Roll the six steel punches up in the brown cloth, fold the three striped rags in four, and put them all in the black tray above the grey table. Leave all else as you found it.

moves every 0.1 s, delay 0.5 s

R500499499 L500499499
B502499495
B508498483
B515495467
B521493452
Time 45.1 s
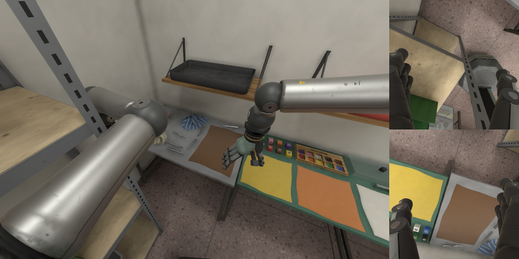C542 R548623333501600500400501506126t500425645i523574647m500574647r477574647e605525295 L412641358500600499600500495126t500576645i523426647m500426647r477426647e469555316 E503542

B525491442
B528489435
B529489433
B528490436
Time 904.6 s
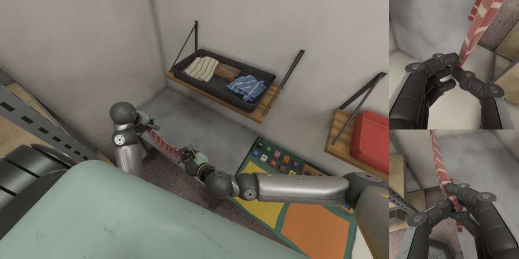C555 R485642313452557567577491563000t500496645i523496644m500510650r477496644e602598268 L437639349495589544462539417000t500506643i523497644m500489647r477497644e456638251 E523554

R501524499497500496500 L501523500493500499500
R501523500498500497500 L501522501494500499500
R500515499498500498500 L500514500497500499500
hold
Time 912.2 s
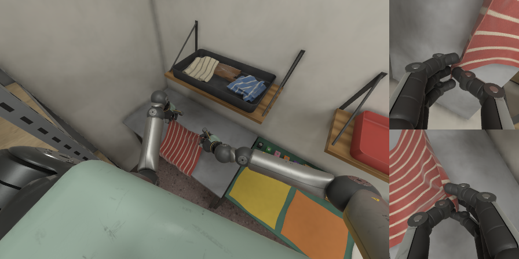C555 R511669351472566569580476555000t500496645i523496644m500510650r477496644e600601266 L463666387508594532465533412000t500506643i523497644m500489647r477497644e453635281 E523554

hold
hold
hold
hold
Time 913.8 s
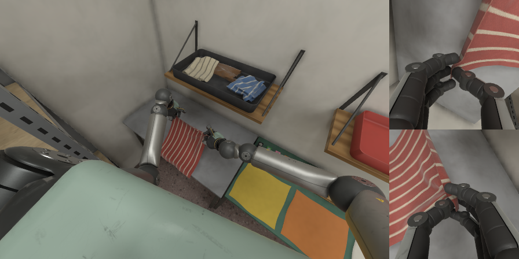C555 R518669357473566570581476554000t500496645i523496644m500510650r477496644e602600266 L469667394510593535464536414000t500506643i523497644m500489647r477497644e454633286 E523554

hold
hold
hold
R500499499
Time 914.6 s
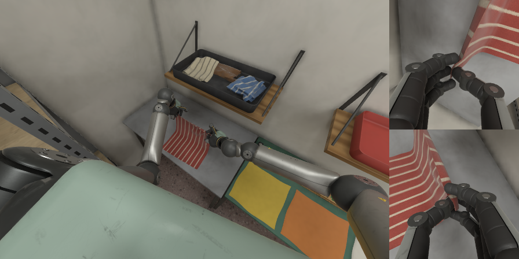C555 R520669358474566570581476553000t500496645i523496644m500510650r477496644e602600266 L470667396510593536464537415000t500506642i523497644m500489647r477497644e454633288 E523554

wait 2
R503505503 L500505500500501501500
R506512507 L501512501500502501500
R506514509 L501515502500503501500
R506513508500501499500 L501514501500503501500
R504514505 L499513498499503501500
R501514500e493503503 L497514494499502501500
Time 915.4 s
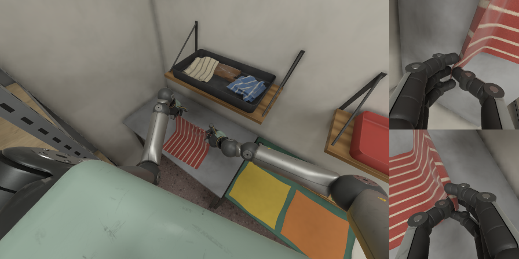C555 R520670359474566570581476553000t500496645i523496644m500510650r477496644e602600266 L470668397510593536463537415000t500506642i523497644m500489647r477497644e454633288 E523554

R497511493499500499500 L494511488498501501500
R493508487 L491509484498501501500
R491507484499500499500 L490507483498501501500
R491507484498501499500 L490507482497500501500
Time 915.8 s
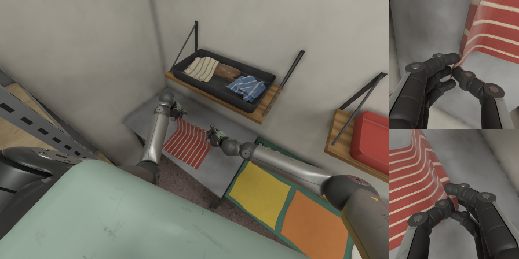C555 R523677363475566570581475553000t500496645i523496644m500510650r477496644e599602267 L470675397510593534459536416000t500506642i523497644m500489647r477497644e453633288 E523554

R490507483498501499500 L490507482497500501500
R490507482499500499500e497504499 L489508482497500502500
R491507482499500498500 L489508482497500502500
R491507484 L489508482497500501500
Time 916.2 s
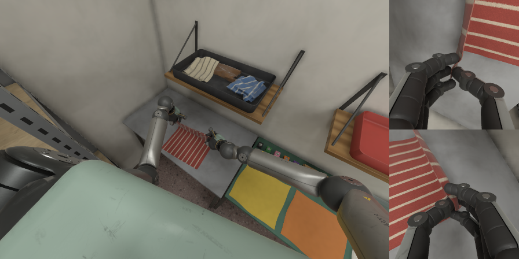C555 R520681358476568570581475553000t500496645i523495644m500510650r477496644e597604266 L467680391509594532457532416000t500506642i523497644m500489647r477497644e452634283 E523554

R490509482499500499500 L490508482498500501500
R490508483499500499500 L490509482498500501500
R491507485499501499500e495504500 L491508484498500501500
R492507487 L492508485497500501500
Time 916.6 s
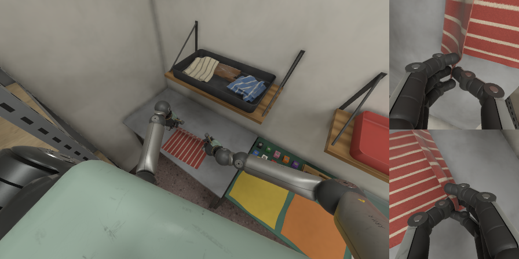C555 R516685351478570568581474553000t500496645i523495644m500510650r477496644e596606265 L462684384507596527456527414000t500506642i523497644m500489647r477497644e450636278 E523554

R494507489499500499500 L493508487
R494507488 L493508488498500501500
R494507488 L493508487498500501500
R494507488 L492508487
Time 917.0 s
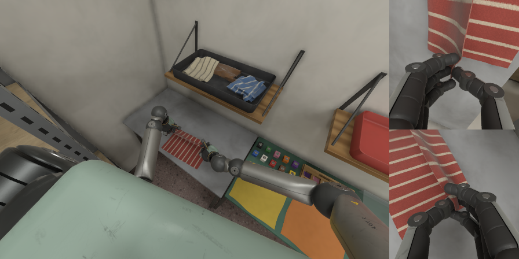C555 R512689345479571567581474553000t500496645i523495644m500510650r477496644e594609264 L458688377506597524456524413000t500506642i523497644m500489647r477497644e450637273 E523554

R494507489500501499500 L492508487498500500500
R493507488499501499500e494503501 L493508488498500501500
R493507488 L493508488498500501500
R494506490 L493508488
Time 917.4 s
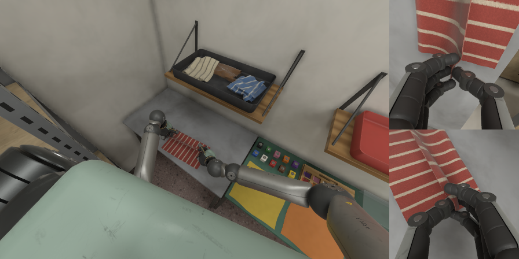C555 R509692340480572566580474553000t500496645i523495644m500510650r477496644e592611263 L454692371505598520456520413000t500506642i523497644m500489647r477497644e449638269 E523554

R497504493 L496504492
hold
R501499499
hold
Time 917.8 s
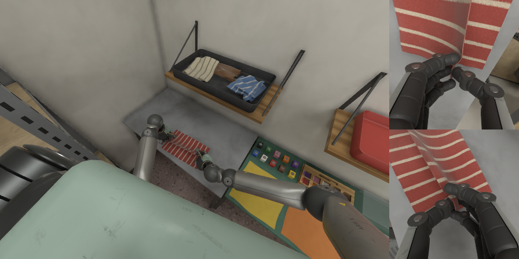C555 R506695335481573566581474553000t500496645i523495644m500510650r477496644e590613263 L451696366504598518455518412000t500506642i523497644m500489647r477497644e448638265 E523554

R500499499
hold
R499500497 L499501497
R498501494499500499500 L498504495499500500500
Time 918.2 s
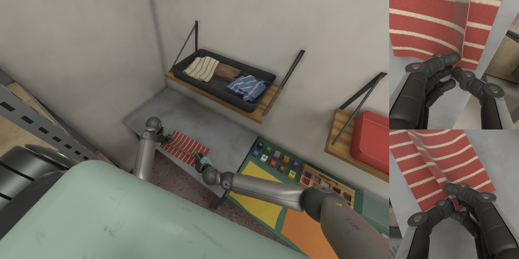C555 R505697334481573566581474553000t500496645i523495644m500510650r477496644e589613263 L450697364504598517456517412000t500506642i523497644m500489647r477497644e448639264 E523554

R497502493 L497505494
R496502494 L497504495
R497502494 L498504495499500501500
R497502494 L498503495
L498501497
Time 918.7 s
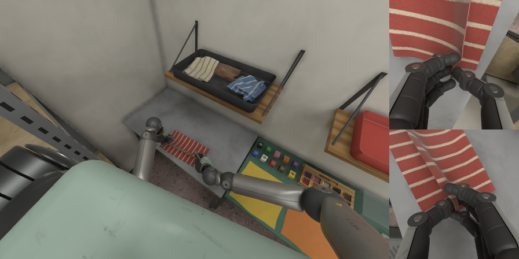C555 R505697333481573565581474553000t500496645i523495644m500510650r477496644e589614262 L450698364504598517456517412000t500506642i523497644m500489647r477497644e448639263 E523554

L500500498
R501499499
hold
Rt500512494 L500499499t500493497m500509497r500500501
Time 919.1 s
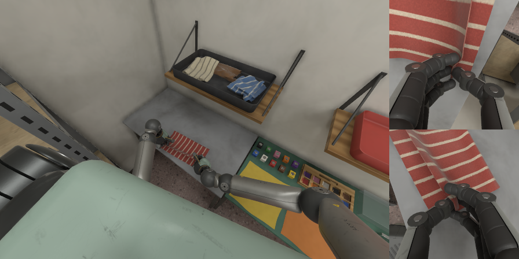C555 R503698331482574565581473553000t500496645i523495644m500510650r477496644e588615262 L449700362503599515455515412000t500506642i523497644m500489647r477497644e447639262 E523554

R499499497t500503497i500508502m500491495r500507502 L499499498t500500499i500494501m500503498r500494502
R498499496t500487500i500518503m500507498r500519503 L498499496t500514502i500484502m500492500r500483503
R498499495t500478500i500530502m500516496r500524502 L498498496t500523502i500478502m500485499r500480502
R498498495t500474501i500525502m500517498r500525502 L498498496t500523502i500480501m500483500r500483501
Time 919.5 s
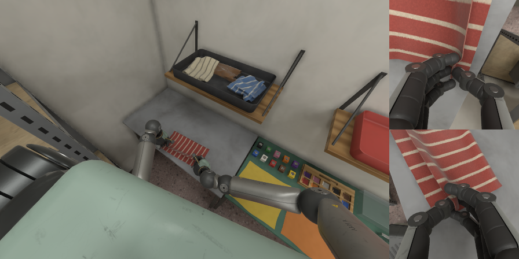C555 R503698330482574565581473553000t500496645i523495644m500510650r477496644e588615262 L448701361503599515455515412000t500506642i523497644m500489647r477497644e447639262 E523554

R498498495t500482500i500518500m500514498r500516500 L497498495m500488500r500487500
R498498495t500490500i500509500r500511500 L497498495t500508500
R498498494i500504500m500502500r500505500e501498501 L497497495m500498500r500496500
R498498494e501497502 L497496495
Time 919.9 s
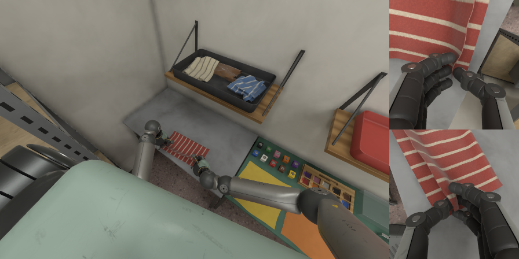C555 R502698329482574565580473553009t500488644i523510646m500515648r477510646e587615262 L448700360503599516455515412013t500514644i523485646m500483647r477485646e447639261 E523554

R498497494 L497496495
R498497494 L497497495
R498497494 L497496495
R498496493 L497494495
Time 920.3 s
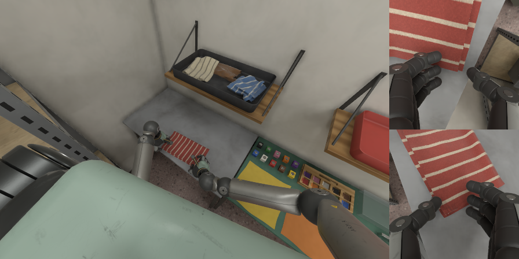C555 R502698327482574565581474553040t500471645i523527646m500528646r477527646e587615262 L446700359503599515455515412040t500529645i523472646m500472647r477472646e448639260 E523554

R499492492 L498491495
R500489491 L498488495
R500488491 L497487496
R500488492 L498488496
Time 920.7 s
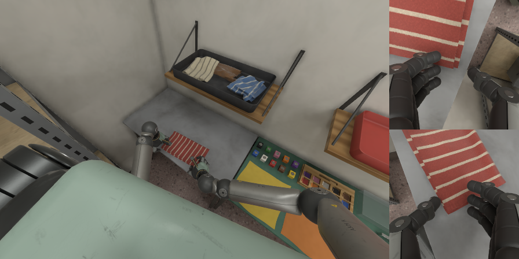C555 R500697325482574565581474553040t500470645i523528647m500528647r477528647e588615262 L445699357503599516455515412040t500530645i523472646m500472647r477472646e448639258 E523554

R500492495 L499492497
Re502497501
L500499499
hold
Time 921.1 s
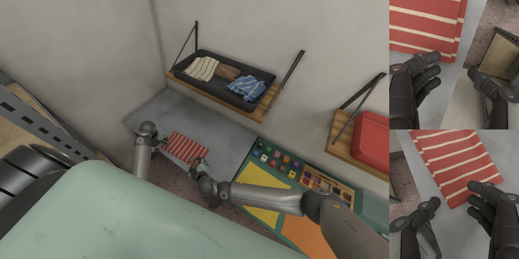C555 R500693322482574565580473553040t500470645i523528647m500528647r477528647e589614261 L444694355503599516455515412040t500530645i523472646m500472647r477472646e450639257 E523554

R501499498500499501500 L501498499500499500500t500502500i500497500m500498500r500497500
R505496496501498502500 L507496499499493499500t500506500i500494500m500494500r500494500
R509493493503498502500 L513493500499486498500t500509500i500491500m500491500r500491500
R511492492504497503500 L516492501499482498500t500508500i500492500m500492500r500492500
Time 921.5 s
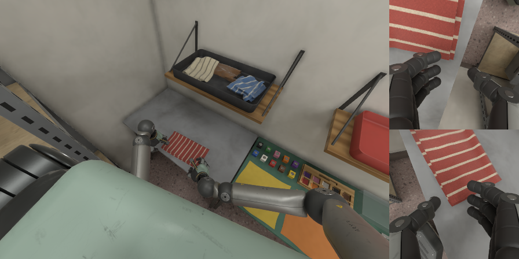C555 R500692321482574565581473553040t500470645i523528647m500528647r477528647e590614262 L443693355503599515455515412040t500530645i523472646m500472647r477472646e451639256 E523554

R511492491504497503500e515489502 L516492501499482499500
R510491492504497503500 L516493501498483499500
R510491492504497503500 L516493501498482498500
R510492492505497503500 L516494501499482498500
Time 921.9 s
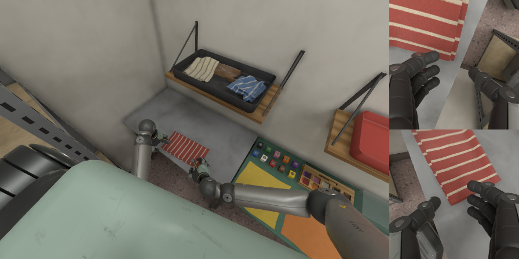C555 R502690319479572566580474554040t500470645i523528647m500528647r477528647e594612261 L446691355503599515465515407049t500534645i523467646m500467647r477468646e450639257 E523554

R510493492505497503500e513497489 L515495500499483499500
R511492492504497503500e515501483 L518496499498483499500
R511492492504497503500e516500483 L520498500498483499500
R511492493504497503500e515500482 L521501500498482499500
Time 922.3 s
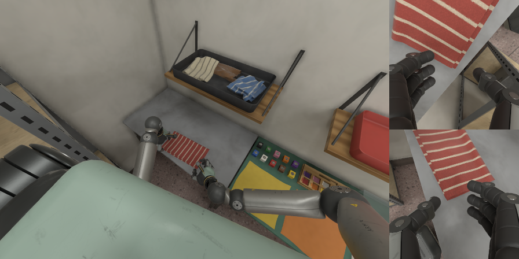C555 R506686316472567569579475557040t500470645i523528647m500528647r477528647e600608261 L453688356502599513493513401058t500539645i523462646m500463647r477463646e447639258 E523554

R512492494504497503500e515500480 L521501500499482499500
R512493494504497503500e515497483 L522502499498483499500
R512493495504496503500 L521503499498483499500
R512492496504496503500 L519504500498483498500
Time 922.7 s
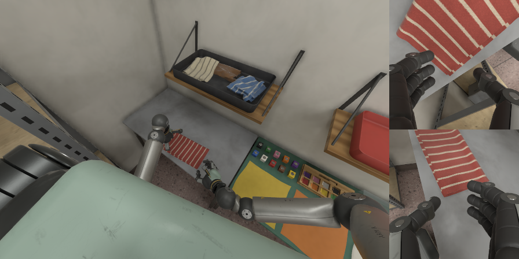C555 R511683313466561571577475559040t500470645i523528647m500528647r477528647e606607255 L461687356500599510519510402059t500539645i523462646m500462647r477463646e444639262 E523554

R513492496504497503500e514494485 L518505499498482498500
R513493496504497503500e514496480 L517506499498482499500
R512493496503496503500e513494483 L514507499498483500500
R512493496503496503500e512491489 L512509498498483500500
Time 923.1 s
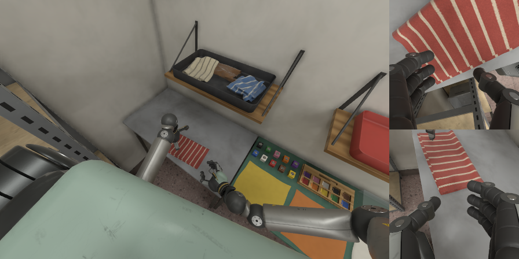C555 R516680311459556572575475561040t500470645i523528647m500528647r477528647e613606248 L470688356499600507545507411059t500539645i523462646m500462647r477463646e444638267 E523554

R512493497504497504500e511490492 L511509499498483499500
R513493497504497504500 L511510499498483499500
R512493497503497503500 L510509499498484500500
R507495498502498501500 L506505499499490500500
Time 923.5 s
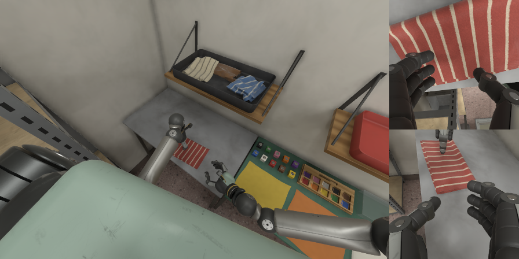C555 R521676310453550573573475564040t500470645i523528647m500528647r477528647e619603241 L478692356499600504567503426059t500539645i523462646m500462647r477463646e446638271 E523554

hold
hold
hold
R499500499
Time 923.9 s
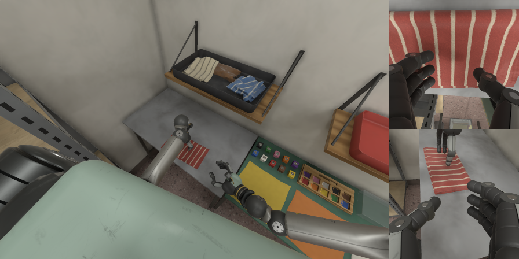C555 R527673309447544573571476566040t500470645i523528647m500528647r477528647e623599237 L482696356499600500584501445059t500539645i523462646m500462647r477463646e449637274 E523554

hold
R499500499 L499500499
hold
hold
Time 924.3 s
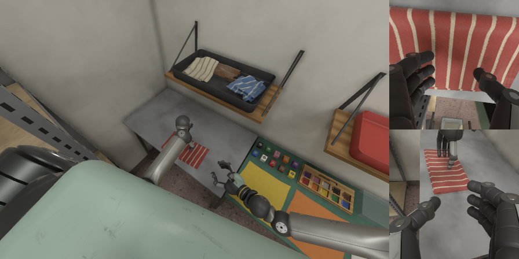C555 R527673309447543573571475566040t500470645i523528647m500528647r477528647e624599237 L483697356499600500585500448059t500539645i523462646m500462647r477463646e450637274 E523554

L499499500
hold
L499500499
L499505499
L500510499
L500511499
L499510500
L499508500
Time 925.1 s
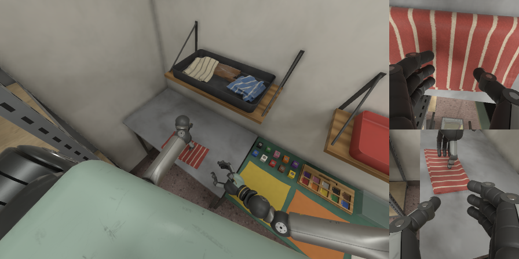C555 R527673308447543573571475566040t500470645i523528647m500528647r477528647e623599237 L483697356499600500585500448059t500539645i523462646m500462647r477463646e450637274 E523554

L500505500
L500503499
L499503499
hold
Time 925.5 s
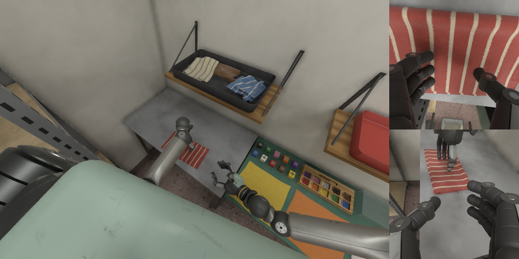C555 R527673308447543573571475566040t500470645i523528647m500528647r477528647e623599237 L483701356499600500585500448059t500539645i523462646m500462647r477463646e452637273 E523554

hold
hold
L500501498t500497500i500503500m500503500r500503500
L501501498t500493500i500507500m500507500r500507500
